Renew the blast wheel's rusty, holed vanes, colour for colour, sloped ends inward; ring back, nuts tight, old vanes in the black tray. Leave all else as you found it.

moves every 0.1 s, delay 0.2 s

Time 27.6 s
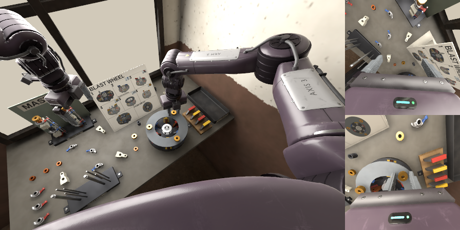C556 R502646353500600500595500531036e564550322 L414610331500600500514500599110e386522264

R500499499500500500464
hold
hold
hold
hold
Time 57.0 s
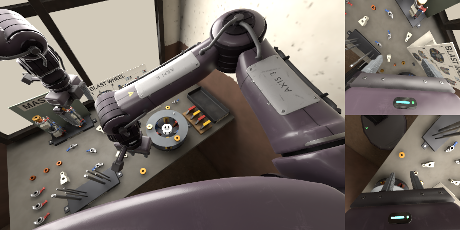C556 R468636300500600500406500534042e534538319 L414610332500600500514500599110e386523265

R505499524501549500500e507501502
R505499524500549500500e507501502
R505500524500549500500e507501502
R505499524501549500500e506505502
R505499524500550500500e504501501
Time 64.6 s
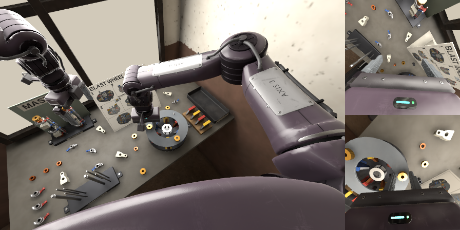C556 R473646332500600500401500514036e541549322 L414610331500600500514500599110e386523264

R501499499501557500500e498502500
R502499499501557500500e498498500
R501499499500556500500e498499500 Le502500503
R501500499500556500500e498500500 Le502501503
R501500499500557500500e498503500
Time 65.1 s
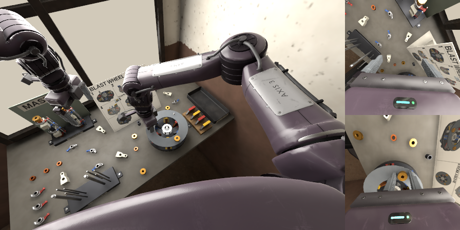C556 R473646332500600500466500594036e541549322 L414610331500600500514500599110e386523264

R501499499500557501500e499502500 Le502500503
R502499499500556500500e499500499
R502499499500556500500e499503500
R501499499500553500500
R501499500500533500500
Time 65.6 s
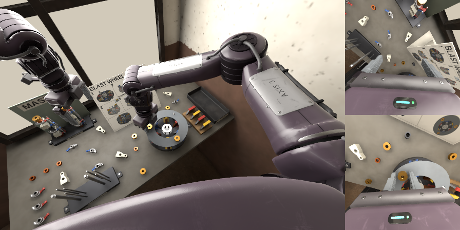C556 R473646332500600500567500575036e541549322 L414610331500600500514500599110e386522264

R501500499500511500500
hold
hold
R501499499500500500464
hold
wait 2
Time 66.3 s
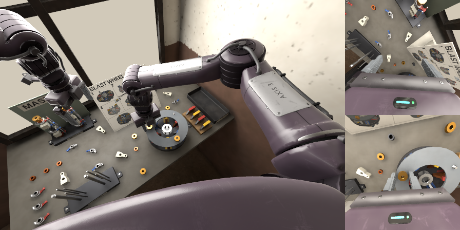C556 R473646332500600500586500552036e541552322 L414610331500600500514500599110e386522264

hold
hold
R501499499500496501500
R501499499500476501500e498491501
R501499499500454501500
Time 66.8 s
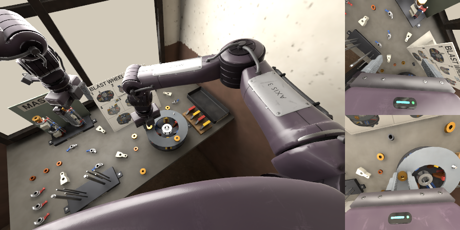C556 R473646332501600500585500552026e541552322 L414610331500600500514500599110e386522264

R501499499500445500500
R501499499500444500500e493484498
R501499499500444500500
R501499499500443500500
R501499499500443500500e492483496
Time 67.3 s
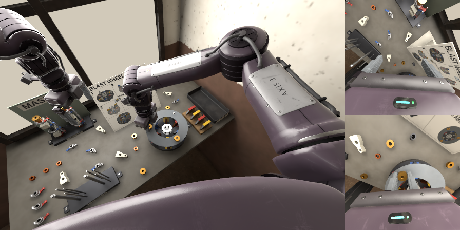C556 R473646332500600500513500599026e538543321 L414610331500600500514500599110e386522264

R501499499500443500500
R501499499500443500500
R501499499500444500500e488483493
R501499499500444500500
R501499499500443500500e494495497
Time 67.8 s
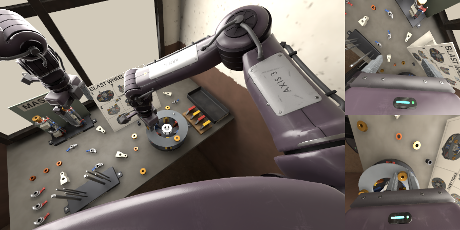C556 R473646332500600500418500557026e534534318 L414610331500600500514500599110e386522264

R501499499500443500500e498502500
R501499499500444500500e498502500
R501499499500444500500e498503500
R501499499500443500500e496501499
R501499499500443500500e496501499
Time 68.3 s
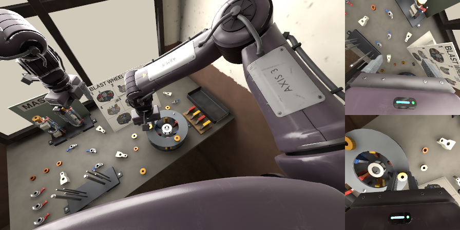C556 R473646332500600500406500465026e533531318 L414610331500600500514500599110e386522264

R501499499500443500500e498502500
R501499499500444500500e499504501
R501499499500444500500e498503500
R501499499500443500500e498502500
R501499499501443500500e497500499
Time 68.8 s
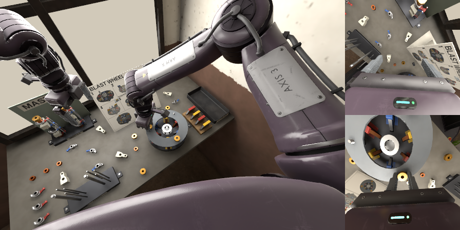C556 R473646332500600500487500401026e533531318 L414610331500600500514500599110e386522264

R501499499501443500500e497500499
R501499499500447500500
R501499499500467500500
hold
hold
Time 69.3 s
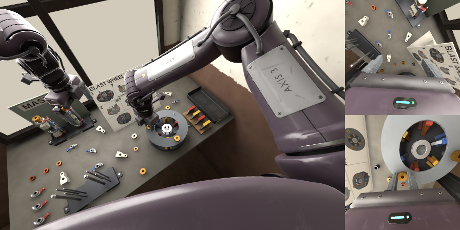C556 R473646332500600500584500445026e531529316 L414610331500600500514500599110e386522264

hold
R501499499500500500510
hold
hold
hold
R501499499500513500500
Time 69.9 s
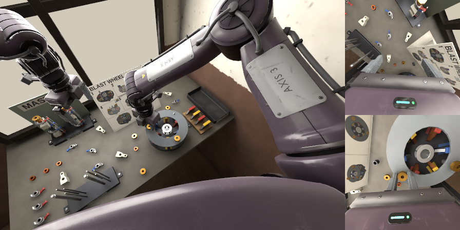C556 R473646332500600500586500449036e531529316 L414610331500600500514500599110e386522264

R501499499500536500500
R502500500500552500500
R502500500500556500500
R502500499500556500500
R502499499501556500500
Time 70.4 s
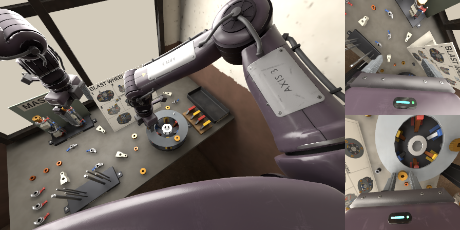C556 R473646332500600500544500410036e535535319 L414610331500600500514500599110e387522264

R501499498501557500500
R501499498500557500500
R501500499500556500500
R501500500500556500500
R501500499500557500500e502514501
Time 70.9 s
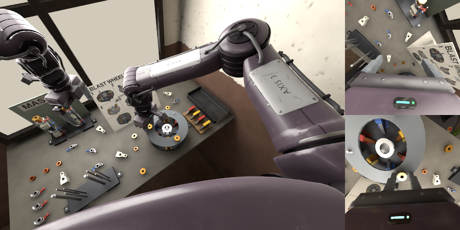C556 R473646332500600500441500419036e540545322 L414610331500600500514500599110e386522264

R502499499501557500500e501506501
R501499499501556500500e498501500
R501499499500556500500e498501499
R501500499500557500500e498500500 Le502501504
R501500499500557500500e499502500 Le502500503
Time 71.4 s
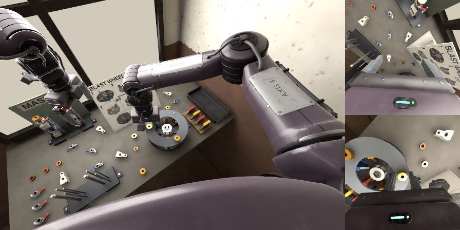C556 R473646332500600500400500503036e541549322 L414610331500600500514500599110e386522264

R501499499500556500500e498501500
R502499499500557500500e498498500
R501499499501557500500e498501499
R501499499501556500500e498501500
R501499499500556501500e499502500 Le502500503
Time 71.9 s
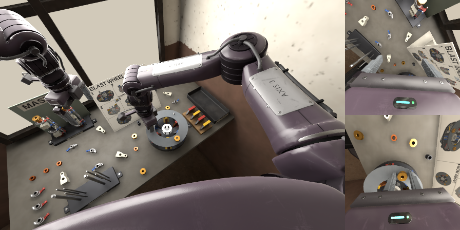C556 R473646332500600500466500594036e541549322 L414610331500600500514500599110e386522264

R501499499500557501500e500501500
R502500499500557500500e498502500
R501500499500557500500e498503499
R501499499500544500500
R501499499500520500500
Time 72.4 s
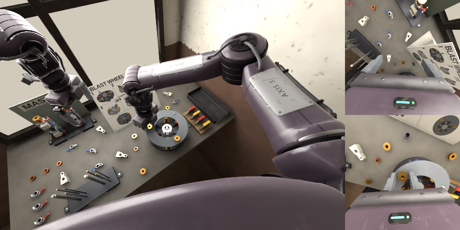C556 R473646332500600500567500574036e541549322 L414610331500600500514500599110e386522264

hold
hold
R502499499500500500464
hold
R501499499
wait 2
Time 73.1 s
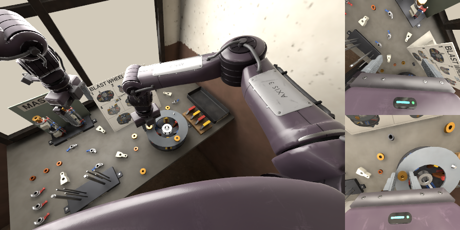C556 R473646332500600500586500552036e541550322 L414610331500600500514500599110e387522264

hold
R501499499500496501500
R501499499500476501500
R501499499500455500500e494485499
R501499499500445500500
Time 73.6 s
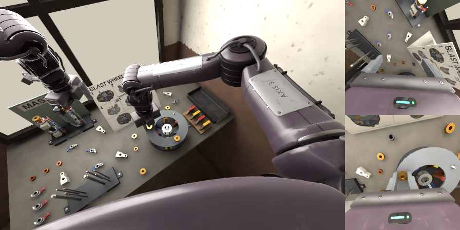C556 R473646332500600500581500558026e541549322 L414610331500600500514500599110e387522264

R501499499500443500500
R501499499500443500500e493485497
R501499499500444500500
R501499499500444500500e490483495
R501499499500443500500
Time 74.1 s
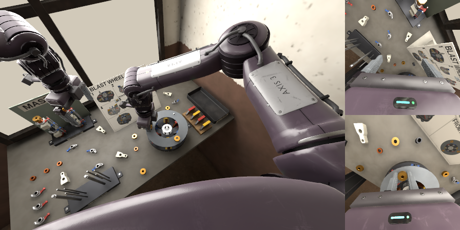C556 R473646332500600500501500600026e538542321 L414611331500600500514500599110e386522264

R501499499500443500500
R501499499500444500500e488484493
R501499499500444500500e490491495
R501499499500443499500e497500499
R501499499500443500500e498502500
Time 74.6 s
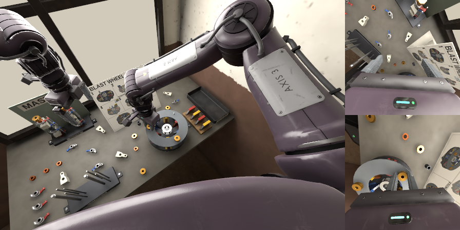C556 R473646332500600500408500539026e533531318 L414610331500600500514500599110e386522264

R501499499500443500500e497500499
R501499499500443500500e497501499
R501499499500444500500e499502500
R501499499500444500500e498502500
R501499499500443500500e500503501
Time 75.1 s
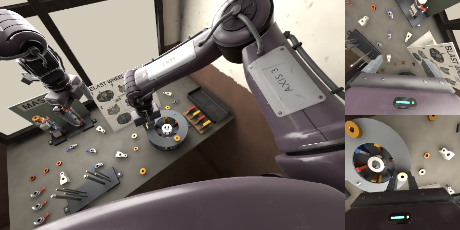C556 R473645332500600500423500436026e533531317 L414610331500600500514500599110e387522264

R501499499500443500500e498502500
R501499499500443500500e497500499
R501499499500443500500e498502500
R501499499500444500500e499501500
R501499499500444500500e499501500
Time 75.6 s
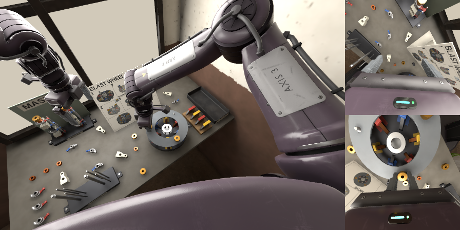C556 R473646332500600500509500400026e533531317 L414610331500600500514500599110e386522264

R501499499500447500500e497500499
R501499499500467500500
R501499499500488500500
hold
hold
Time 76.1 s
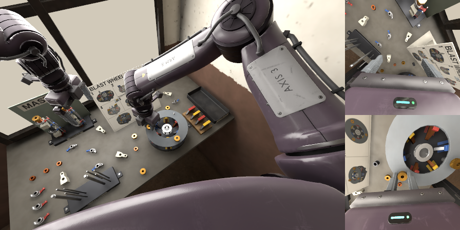C556 R473646332500600500586500449026e532530317 L414610331500600500514500599110e386522264

R501499499500501500510
hold
hold
hold
R502499499500504500500
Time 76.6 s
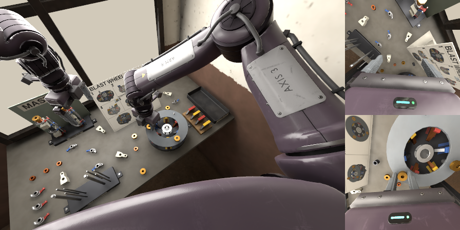C556 R473646332500600500586500449035e532530317 L414610331500600500514500599110e387522264

R502499499500524500500
R502500499500545500500
R501500500501554500500
R501500500501556500500
R501499499500557501500
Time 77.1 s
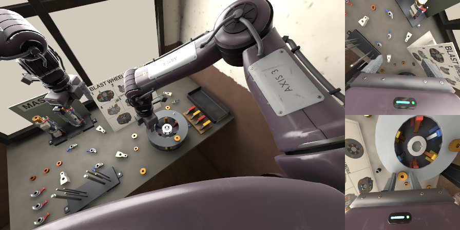C556 R473646332500600500544500410036e535535319 L414610331500600500514500599110e387522264

R502499498500557501500
R502500499500556500500
R501500499500556500500
R500499499500557500500
R501499499500557500500e501511501 Le502500503
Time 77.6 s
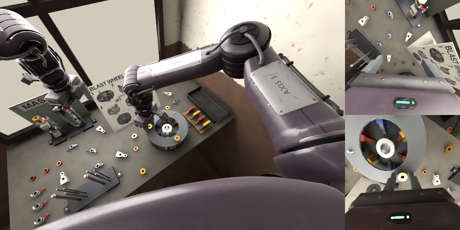C556 R473646332500600500442500419036e540546322 L414610331500600500514500599110e386522264

R502500499500557500500e499504500 Le502500503
R501499499500556500500e498501500
R501499499500556500500e498501500
R501499499500557500500e498500500
R501500499500557500500e498501500
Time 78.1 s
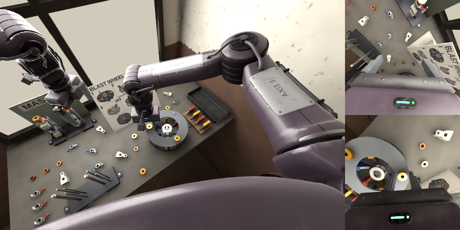C556 R473646332500600500401500514036e541549322 L414610331500600500514500599110e387522264

R501499499500556500500e498501500
R501499499500556500500e497500499 Le501503503
R501500499500557500500e498502500
R501500499500557500500e498502500
R502499499500557500500e497498499 Le502500503
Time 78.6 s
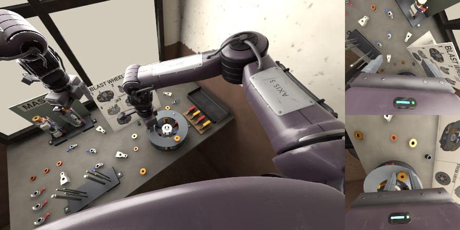C556 R473646332500600500466500594036e541548322 L414610331500600500514500599110e386522264

R502499499500557500500e499502500
R501499499500556500500e498501500
R501499499500556500500e498503500
R501499499500553500500
R502500499500533500500
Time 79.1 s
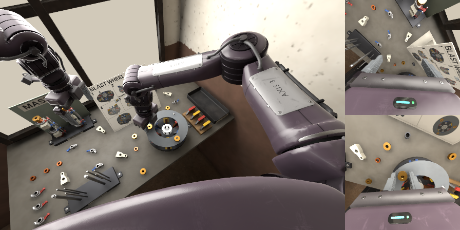C556 R473646332500600500567500575036e541549322 L414611331500600500514500599110e386523264

R502500499500511500500
hold
hold
R501499499500500500464
hold
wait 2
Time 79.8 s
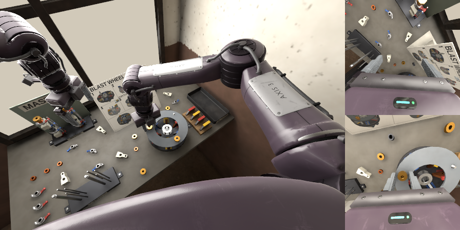C556 R473646332500600500586500552036e542552322 L414611331500600500514500599110e386523264

hold
hold
R501499499500496500500
R501499499500476500500
R501499499500454501500e495485499
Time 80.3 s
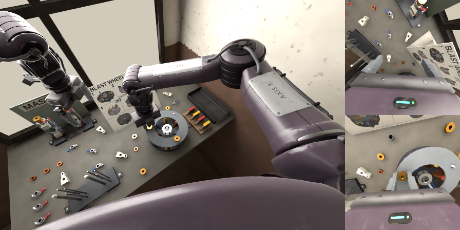C556 R473646332500600500585500552026e542552322 L414611331500600500514500599110e386523264

R501499499500445501500
R501499499500444500500
R501499499500444500500
R501499499500443500500e491483496
R501499499500443500500
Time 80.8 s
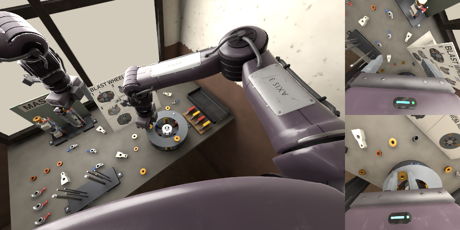C556 R473647332500600500513500599026e539546322 L414611331500600500514500599110e386523265

R501499499500443500500
R501499499500443500500e490482494
R501499499500444500500
R501499499500444500500
R501499499500444500500e493493496
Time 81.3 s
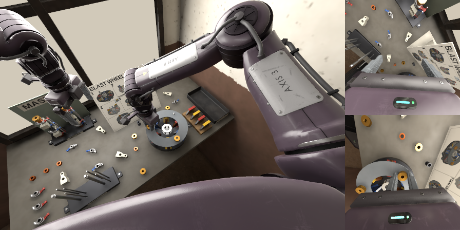C556 R473646332500600500418500557026e535535319 L414610331500600500514500599110e386522264

R501499499500443500500e497500499
R501499499500443500500e499504501
R501499499500444500500e498502500
R501499499500444500500e496501499
R501499499500443500500e498502500
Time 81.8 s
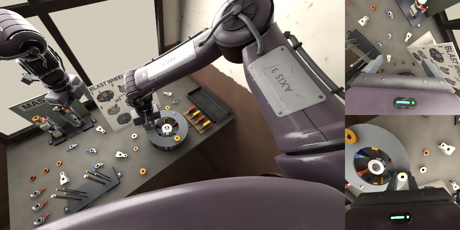C556 R473646332500600500416500446026e533531317 L414610331500600500514500599110e386522264

R501499499500443500500e498502500
R501499499500443500500e498502500
R501499499500443500500e499502500
R501499499500443500500e497501499
R501499499500443500500e497501499
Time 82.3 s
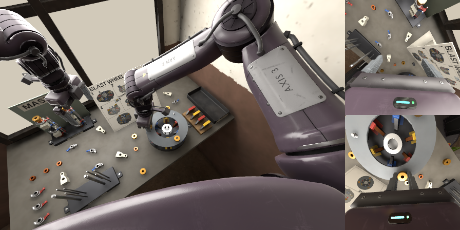C556 R473646332500600500498500400026e533531317 L414610331500600500514500599110e386522264

R501499499500443500500e498502500
R501499499500448500500
R501499499500468500500
R501499499501488500500
hold
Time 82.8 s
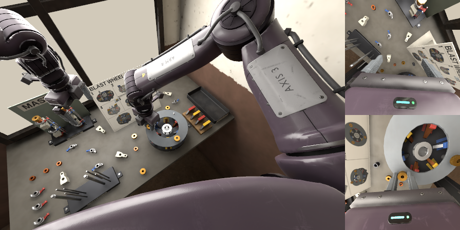C556 R473645332500600500585500447026e531529316 L414610331500600500514500599110e386522264

R501499499500500500500
hold
hold
R501499499500501500510
hold
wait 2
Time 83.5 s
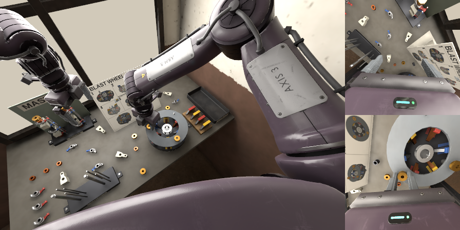C556 R473645332500600500586500449026e531529316 L414610331500600500514500599110e386522264

hold
hold
R501499500500504500500
R501499499500524500500
R502500499500545500500
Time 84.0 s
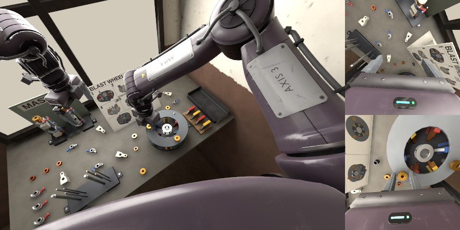C556 R473645332500600500585500448036e531529316 L414610331500600500514500599110e387522264

R502500499500554500500
R502499499501556500500
R501499499501557500500
R501500499500557500500
R501500499500556501500
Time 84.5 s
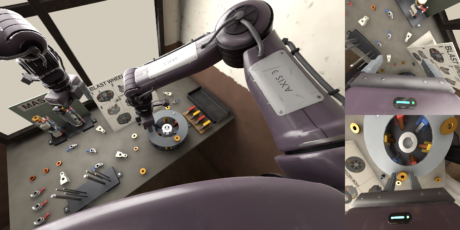C556 R473645332500600500524500403036e536536319 L414610331500600500514500599110e386522264

R501499499500556501500
R502499499500557500500
R502500499500557500500
R501500499500556500500e499508500 Le502501504
R501499499500556500500e497503499 Le502501505
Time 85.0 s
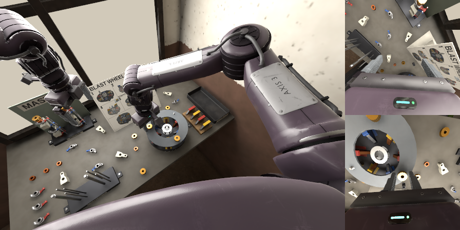C556 R473645332500600500418500442036e541548322 L414610331500600500514500599110e386522264

R500499499500556500500e497500499 Le502500503
R501499499500557500500e496498499 Le502500503
R501499499500557500500e498501500
R501499499500557500500e498501499
R502500499500557500500e499503500
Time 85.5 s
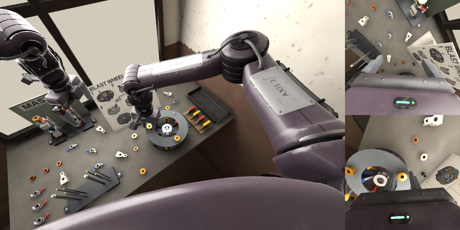C556 R473645332500600500411500545036e541548322 L414610331500600500514500599110e386522264

R501499499500556500500e498501500
R501499499500556500500e498501500
R501499499500557500500e498501500
R502500499500557500500e498499499 Le502501503
R502499499500557500500e499501500
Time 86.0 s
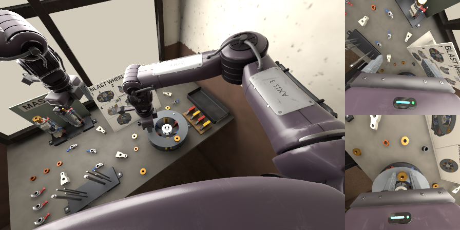C556 R473646332500600500487500599036e541548322 L414611331500600500514500599110e386522264

R501499499500556500500e498502500
R501499499500552500500
R501500499500533500500
hold
hold
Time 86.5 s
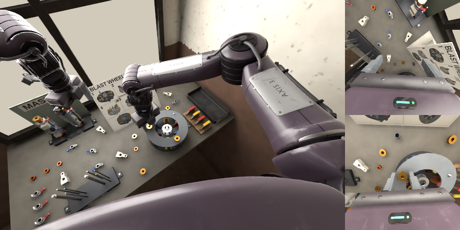C556 R473646332500600500583500555036e541551322 L414611331500600500514500599110e386523264

hold
R501499499500500500464
hold
hold
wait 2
R501499498
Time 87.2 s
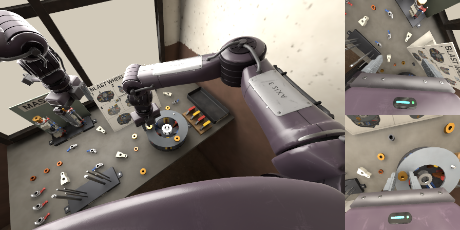C556 R473646332500600500586500552026e541551322 L414611331500600500514500599110e386523264

R501499498500487500500e497494501
R501499498500464500500
R501499498500448500500
R502499498500444501500e495484498
R502499498500444500500
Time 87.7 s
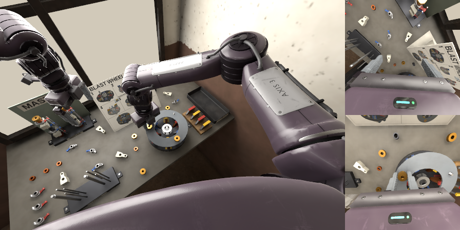C556 R473645332500600500570500572026e540548322 L414610331500600500514500599110e386522264

R502499499500443500500
R502499499500443500500e492483496
R502499499500444500500
R502498499500444500500
R502498499500443500500e488483493
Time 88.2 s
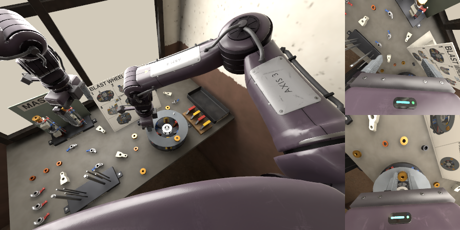C556 R473645332500600500459500591026e537537320 L414610331500600500514500599110e386522264

R502498499500443500500e488486493
R501498500500444500500e492494496
R501498500501444500500e495498498
R501498500501443500500e498502500
R501498500500443500500e498502500
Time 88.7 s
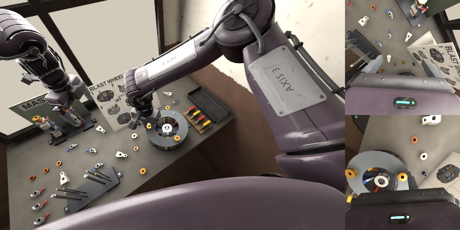C556 R473645332500600500400500507026e533531317 L414610331500600500514500599110e387522264

R501498500500444500500e498502500
R501498500501443500500e497500499
R501498500500443500500e497500499
R500498499500444500500e498502500
R500498499501443500500e498499499
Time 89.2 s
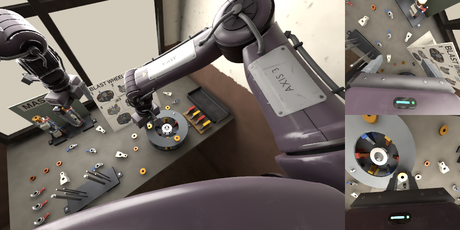C556 R473645332500600500447500415026e533530317 L414610331500600500514500599110e386522264

R500498499500443500500e498499499
R500498499500443500500e499501500
R500498499500443500500e500503501
R501499499500444500500e500501500
R501499499500457501500e499501500
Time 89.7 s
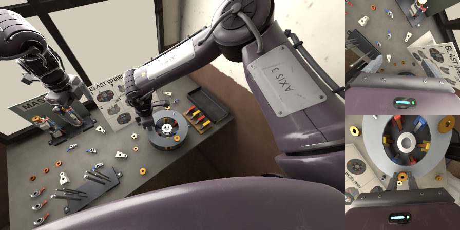C556 R473645332500600500541500409026e532530317 L414610331500600500514500599110e386522264

R501499498500479500500
hold
hold
R501486498499503501500
R500474495499508501500
